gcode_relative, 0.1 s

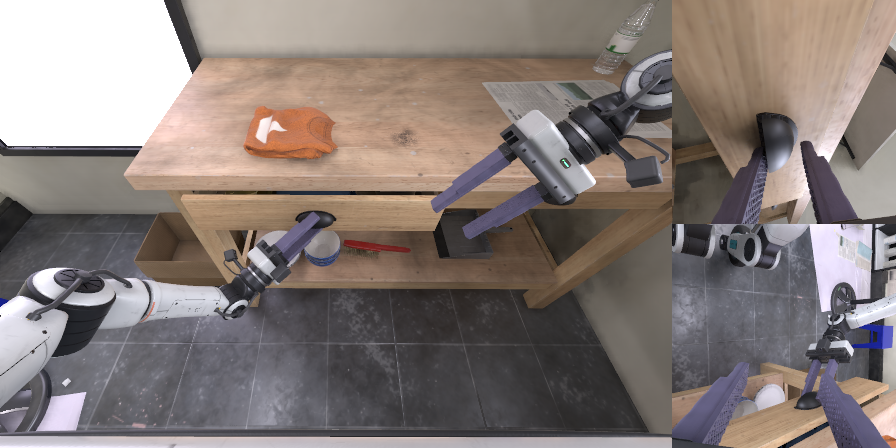R 437 -195 234, -8 63 -77, 16 77 61, 74. L 570 52 48, 69 -70 20, -16 12 98, 36. Base. Head 0 52. Camera 145 0 588, 62 0 -79, 0 -100 0

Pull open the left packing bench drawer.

T2 G91 G1 X-6.9 Y0.0 Z0.0 A0.0 B0.0 C0.0 S27.0
